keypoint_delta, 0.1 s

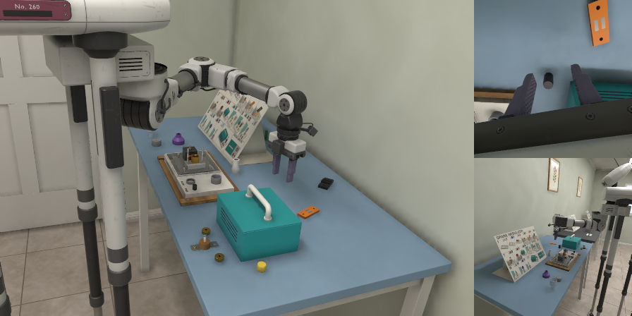R 177 547 1125, -1 100 0, 62 0 -79, 50. Base. Camera 1490, 3 41 91, 100 -7 0

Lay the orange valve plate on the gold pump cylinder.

R539529477500499500504499503 B500500500
